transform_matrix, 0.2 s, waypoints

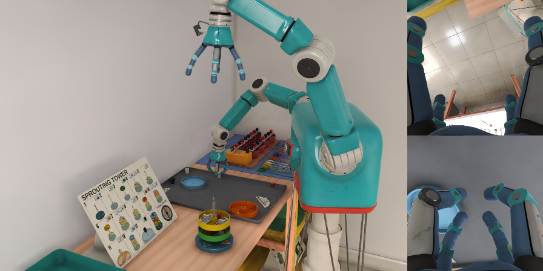R 440 -470 84, 8 -12 -99, 6 99 -11, 32, tips 0 -23 123, 23 0 123, 0 23 123, -23 0 123. L 394 334 716, 9 0 -100, 0 -100 0, 126, tips 0 73 123, 73 0 123, 0 -73 123, -73 0 123. Base. Camera 327 1466 916, 9 -95 -31, -100 -8 -2
right matrix: -0.996 0.055 0.077 0.440 0.046 0.992 -0.115 -0.470 -0.083 -0.111 -0.990 0.084; gripper: 0.032; thumb: 0.000 -0.023 0.123; index: 0.023 0.000 0.123; middle: 0.000 0.023 0.123; ring: -0.023 0.000 0.123
left matrix: 0.996 0.000 0.092 0.394 0.000 -1.000 0.000 0.334 0.092 0.000 -0.996 0.716; gripper: 0.126; thumb: 0.000 0.073 0.123; index: 0.073 0.000 0.123; middle: 0.000 -0.073 0.123; ring: -0.073 0.000 0.123
base: 0.000 0.000 0.000

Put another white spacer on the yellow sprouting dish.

right matrix: -0.995 0.063 0.081 0.438 0.053 0.991 -0.119 -0.561 -0.087 -0.114 -0.990 0.074; gripper: 0.031; index: 0.022 0.000 0.123
left matrix: 0.996 0.000 0.092 0.395 0.000 -1.000 0.000 0.334 0.092 0.000 -0.996 0.715
base: 0.001 0.000 0.000
